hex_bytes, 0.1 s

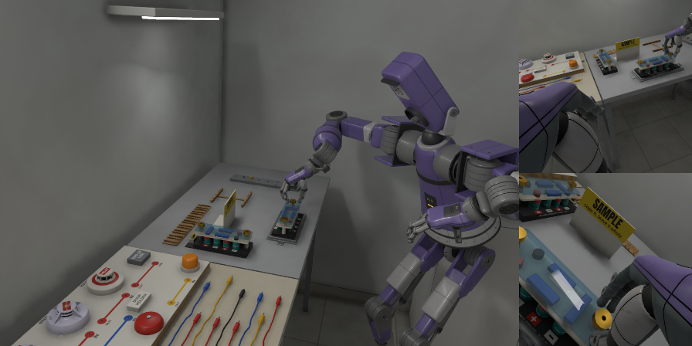R 168 673 1544, -1 100 1, -100 -1 2, 32, tips 15 23 124, 23 70 126, 7 71 125, -10 41 59. L 486 520 999, 10 91 41, 97 0 -25, 96, tips 15 12 123, 21 -106 124, 4 -106 125, -13 -107 122. Base. Camera 1582, 2 35 94, 100 -5 0

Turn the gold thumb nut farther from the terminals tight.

7FC7F28058048025C4A7E80080080080080080080080080080180E815800800800800800800000800800800800800800800800800800800800800800800
